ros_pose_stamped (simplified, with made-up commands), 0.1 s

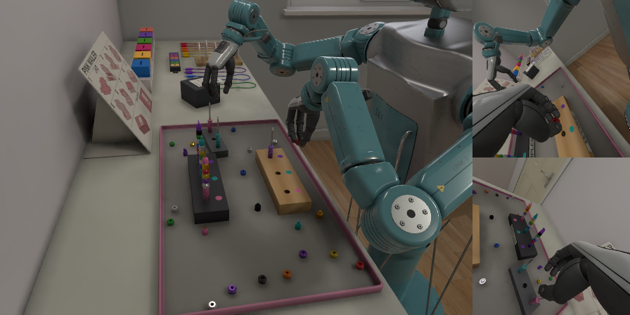R 554 -231 177, 0 1 -100, 82 58 0, 27, tips 15 26 124, 24 68 125, 6 68 125. L 396 11 143, 0 0 -100, -18 98 0, 8, tips 15 -35 123, 24 -56 125, 6 -58 124. Base. Camera 686 693 547, -17 -83 -54, -98 18 3
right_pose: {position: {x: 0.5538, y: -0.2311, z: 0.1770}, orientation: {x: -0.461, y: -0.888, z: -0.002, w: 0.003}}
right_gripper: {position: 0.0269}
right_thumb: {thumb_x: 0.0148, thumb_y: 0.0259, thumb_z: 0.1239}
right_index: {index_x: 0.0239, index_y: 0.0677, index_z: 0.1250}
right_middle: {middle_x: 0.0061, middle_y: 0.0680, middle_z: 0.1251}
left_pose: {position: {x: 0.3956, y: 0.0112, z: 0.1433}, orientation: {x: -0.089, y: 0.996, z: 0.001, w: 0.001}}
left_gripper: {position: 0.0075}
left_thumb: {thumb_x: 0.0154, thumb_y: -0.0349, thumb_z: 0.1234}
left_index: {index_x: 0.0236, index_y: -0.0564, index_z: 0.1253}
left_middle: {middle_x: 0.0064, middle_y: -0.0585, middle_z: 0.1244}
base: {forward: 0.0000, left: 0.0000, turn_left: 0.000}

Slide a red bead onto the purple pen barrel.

right_pose: {position: {x: 0.5761, y: -0.2590, z: 0.1540}, orientation: {x: -0.484, y: -0.875, z: -0.004, w: -0.001}}
right_gripper: {position: 0.0268}
right_thumb: {thumb_x: 0.0147, thumb_y: 0.0261, thumb_z: 0.1239}
right_index: {index_x: 0.0239, index_y: 0.0670, index_z: 0.1250}
right_middle: {middle_x: 0.0060, middle_y: 0.0674, middle_z: 0.1250}
left_pose: {position: {x: 0.4177, y: -0.0327, z: 0.1553}, orientation: {x: -0.159, y: 0.987, z: 0.001, w: 0.001}}
left_gripper: {position: 0.0000}
left_thumb: {thumb_x: 0.0165, thumb_y: -0.0441, thumb_z: 0.1206}
left_index: {index_x: 0.0224, index_y: -0.0508, index_z: 0.1233}
left_middle: {middle_x: 0.0062, middle_y: -0.0553, middle_z: 0.1235}
